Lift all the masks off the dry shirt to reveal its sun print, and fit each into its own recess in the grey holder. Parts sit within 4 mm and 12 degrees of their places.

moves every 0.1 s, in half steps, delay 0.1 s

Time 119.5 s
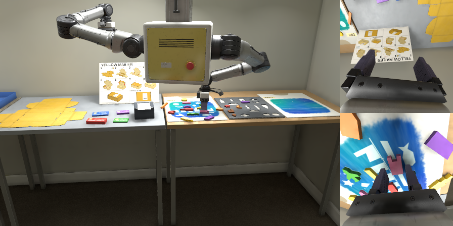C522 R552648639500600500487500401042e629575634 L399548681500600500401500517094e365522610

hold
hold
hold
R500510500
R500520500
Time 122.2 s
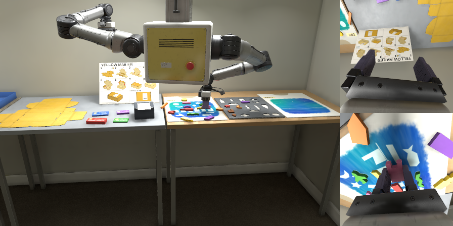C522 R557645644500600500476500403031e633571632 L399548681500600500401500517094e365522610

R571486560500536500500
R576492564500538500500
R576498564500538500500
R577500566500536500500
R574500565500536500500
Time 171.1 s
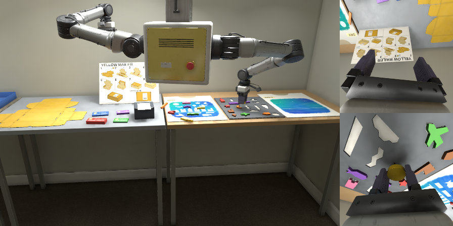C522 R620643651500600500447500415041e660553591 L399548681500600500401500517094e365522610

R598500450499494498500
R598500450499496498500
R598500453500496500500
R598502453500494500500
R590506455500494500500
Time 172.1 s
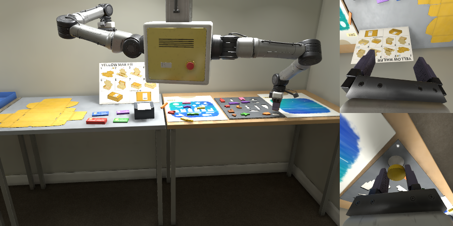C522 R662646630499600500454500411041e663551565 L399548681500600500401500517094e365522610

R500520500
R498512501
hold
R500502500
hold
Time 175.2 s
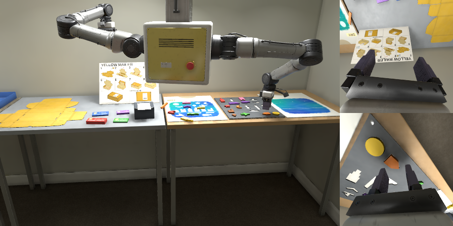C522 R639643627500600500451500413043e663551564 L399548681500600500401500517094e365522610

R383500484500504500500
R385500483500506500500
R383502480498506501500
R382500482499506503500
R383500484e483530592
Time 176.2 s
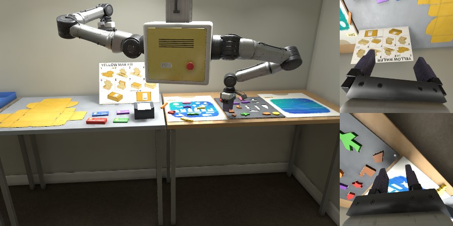C522 R581643618500600500444500417043e655565602 L399548681500600500401500517094e365522610

R385502483501506502500
R385502483e395574593
R384500481500504500500e386570590
R383500484500506500500
R385502483498506501500
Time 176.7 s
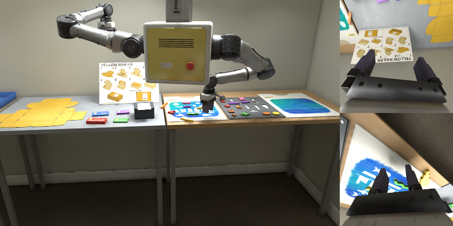C522 R551643614500600500440500420043e630584628 L399548681500600500401500517094e365522610

R392504483498504501500
R406508484500504500500
R431512490500504500500
R456516494
R480522498e479510501
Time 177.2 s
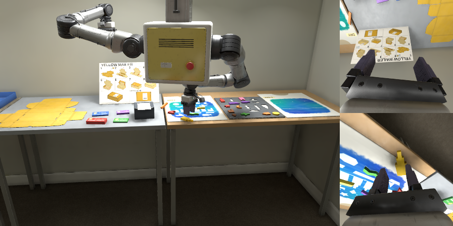C522 R524645610500600500436500423043e600600638 L399548681500600500401500517094e365522610

R495524499e495506499
R500520500
R502512499
hold
R501502502
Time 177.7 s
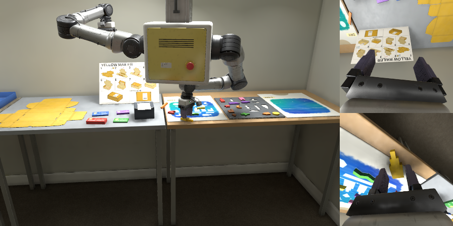C522 R522649610500600500436500423043e599601637 L399548681500600500401500517094e365522610

hold
hold
R500510500
R500520500500502500500
R500522500
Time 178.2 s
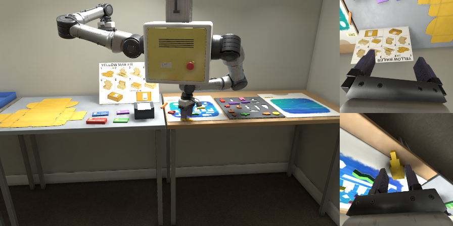C522 R522652610500600500436500423043e600602636 L399548681500600500401500517094e365522610

R500514500
hold
R500502500
R500500500500500500485
hold
R500500500
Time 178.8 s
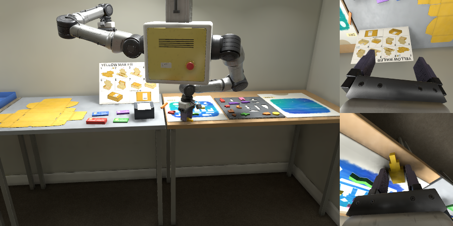C522 R522653610500600500436500423043e600603636 L399548681500600500401500517094e365522610

hold
hold
hold
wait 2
R500484500500500500504
R503468501
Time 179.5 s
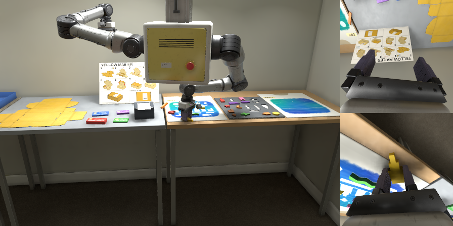C522 R522653610500600500436500423032e600602636 L399548681500600500401500517094e365522610

R520460509500504500500
R541462517500508500500
R566468528500512500500
R584476536500514500500e596446482
R597486542500516500500e610438466
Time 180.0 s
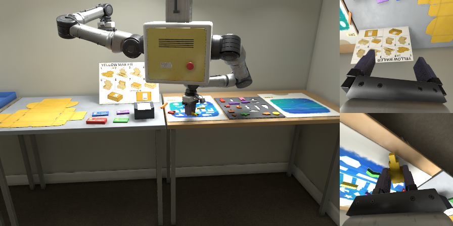C522 R532644614500600500431500428031e614594635 L399548681500600500401500517094e365522610

R603494543500518500500e613438451
R604498545500518500500
R604500545502516499500
R604500545502516499500
R603500543500516500500
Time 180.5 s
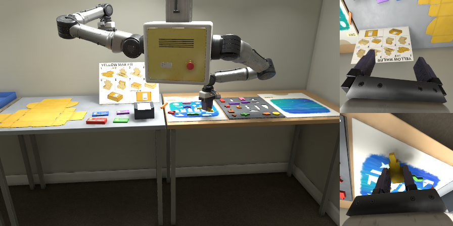C522 R556643624500600500422500438031e637581623 L399548681500600500401500517094e365522610

R603500543500516500500
R604500545500516500500e555446432
R602500546499518498500e546450440
R602500546501518497500e536458443
R604500545502516499500
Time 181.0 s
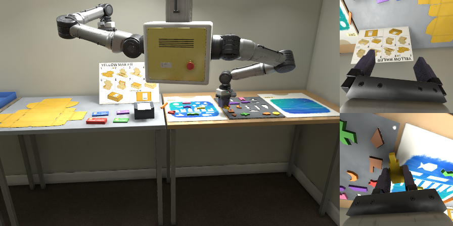C522 R586643637500600500412500452031e655565601 L399548681500600500401500517094e365522610

R604500545500516500500
R604500545500516500500
R602500546500516500500
R601500544502516499500
R603500543502518499500
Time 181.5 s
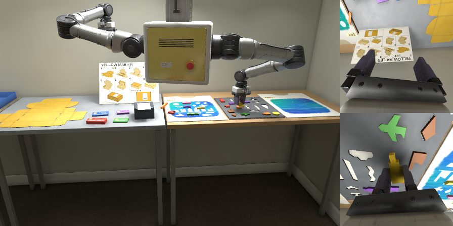C522 R613643649500600500406500465031e659559591 L399548681500600500401500517094e365522610

R604500545500518500500
R604500545500516500500e501490502
R602500546499516498500e499492510
R601500544501516497500e497500514
R595504541502516499500e495504519
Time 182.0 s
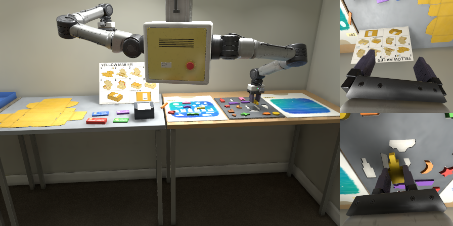C522 R641643660500600500402500480031e659558591 L399548681500600500401500517094e365522610

R584510536500516500500
R561516528500514500500
R538520517500510500500
R518524506
R505524501
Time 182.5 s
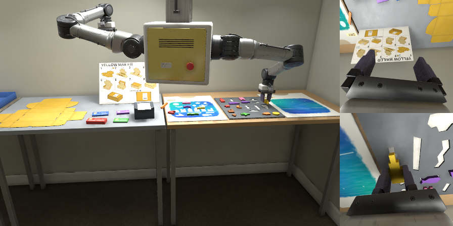C522 R658646667499600500400499491031e658560596 L399548681500600500401500517094e365522610

R500520500
R498512501
R500506500
R500502500
hold
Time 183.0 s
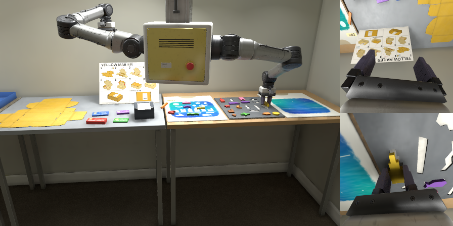C522 R658650667500600500400500491031e657562597 L399548681500600500401500517094e365522610

hold
R500506500
R500512500
R499514498
R499512498
R502510499
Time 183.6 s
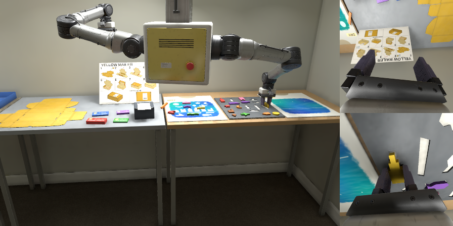C522 R658652667500600500400500491031e657563598 L399548681500600500401500517094e365522610

R501508502
hold
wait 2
R500502500500500500510
R500502500500500500507
hold
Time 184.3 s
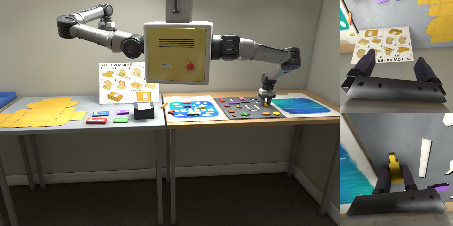C522 R658653667500600500400500491031e656563598 L399548681500600500401500517094e365522610

hold
hold
hold
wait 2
R500484500
R497468499
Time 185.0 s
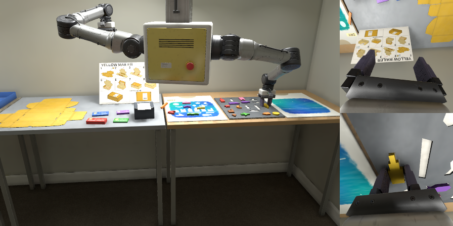C522 R658654667500600500400500491038e656563598 L399548681500600500401500517094e365522610

R480458502500492500500
R458460504500482500497
R431468509500472500500
R411476511500468500500e496490516
R396486514500466500500e491492528
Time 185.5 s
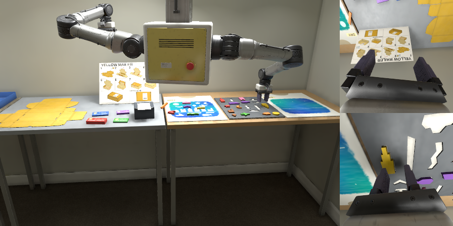C522 R647644669500600500403500477035e657559598 L399548681500600500401500517094e365522610

R392494514500464500500
R391500512500464500500
R391500512500464500500
R389500513498464501500
R390500515498464501500e470508558
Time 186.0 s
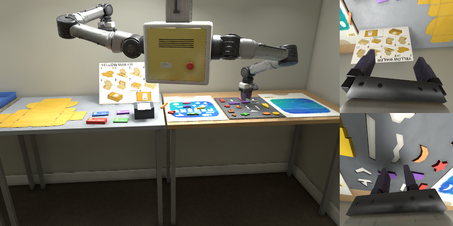C522 R619643672501600500415501447035e653561608 L399548681500600500401500517094e365522610

R390500515500464500500e466506560
R392500514500466500500e462510560
R391500512500466500500e457512561
R391500512501464502500e453512561
R389500513500464500500e447514563
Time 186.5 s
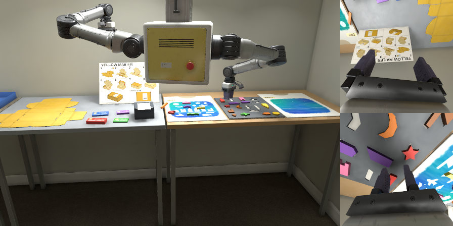C522 R593643675501600500433500425035e645563621 L399548681500600500401500517094e365522610

R392500514498464501500e439514565
R390500515498464501500e433510566
R392500514500464500500
R391500512500466500500
R391500512501466502500
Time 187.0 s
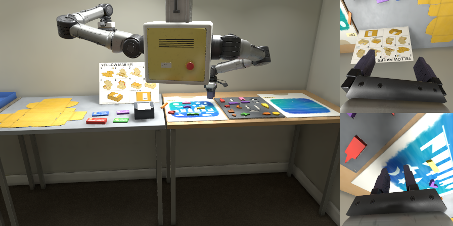C522 R562643679501600500464500407035e624567641 L399548681500600500401500517094e365522610

R389500513501464502500
R392502514500464500500e412506548
R401504513500466500500e414504543
R411508511500466500500
R436512506500472500500
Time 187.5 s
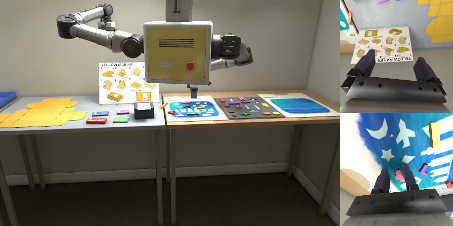C522 R534643683500600500495500400035e603570653 L399548681500600500401500517094e365522610

R458516504500480500500
R480520502501488502500
R494524501
R502520499
R502514499
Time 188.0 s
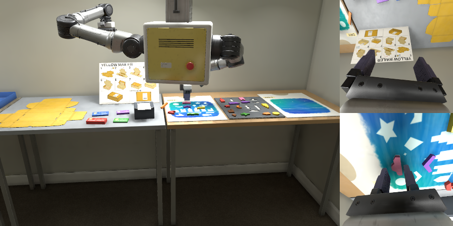C522 R526648684500600500509500400035e597573654 L399548681500600500401500517094e365522610

hold
hold
hold
R501510502
R501520502
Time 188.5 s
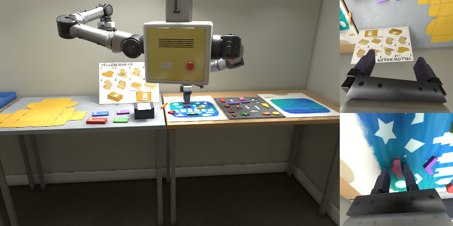C522 R527650684500600500509500400035e596574654 L399548681500600500401500517094e365522610

R500522500
R500514500
R500508500
hold
hold
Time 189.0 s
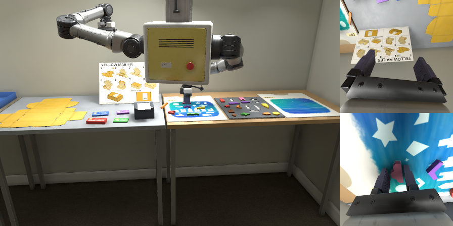C522 R527654684500600500509500400035e596576653 L399548681500600500401500517094e365522610

R500498500500502500486
hold
hold
hold
hold
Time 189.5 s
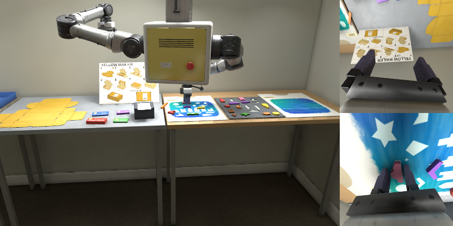C522 R527653684500600500508500400029e596576653 L399548681500600500401500517094e365522610

hold
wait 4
R500486500500500500504
R502470499
R519460493
R543460486e548464494
